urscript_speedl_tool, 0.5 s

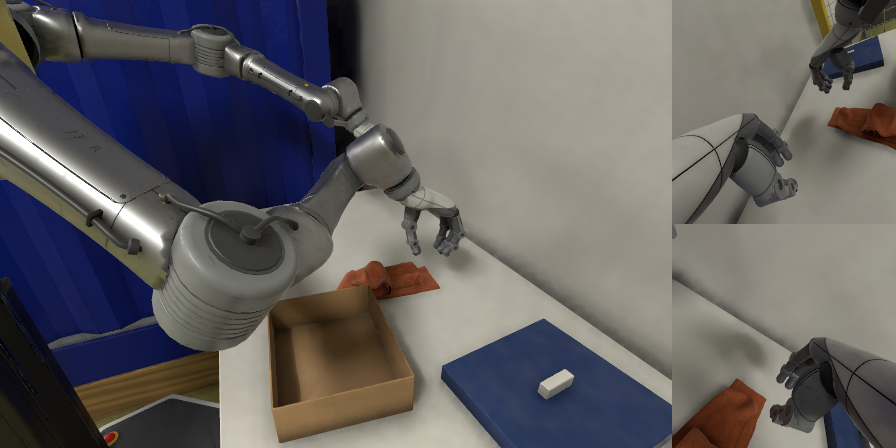R 162 352 578, 0 100 0, 98 0 20, 31, tips 15 27 134, 25 75 136, 6 74 135, -11 76 131. L 95 296 813, 0 100 -1, -92 0 39, 26, tips 15 -30 134, 25 -72 135, 7 -72 135, -11 -72 131. Base. Camera 456, -3 45 89, 100 6 0

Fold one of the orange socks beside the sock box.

speedl(in_tool([0.057, -0.011, 0.054, 0.00, 0.00, 0.00]), a=5) # right
rq_move(179) # right
set_thumb([0.000, 0.000, 0.000]) # right
set_index([0.000, 0.000, 0.000]) # right
set_middle([0.000, 0.000, 0.000]) # right
set_ring([0.000, 0.000, 0.000]) # right
speedl(in_tool([0.001, 0.001, 0.001, 0.00, 0.00, 0.00]), a=5) # left
rq_move(191) # left
set_thumb([0.000, 0.000, 0.000]) # left
set_index([0.000, 0.000, 0.000]) # left
set_middle([0.000, 0.000, 0.000]) # left
set_ring([0.000, 0.000, 0.000]) # left
set_base([0.000, 0.000, 0.000])
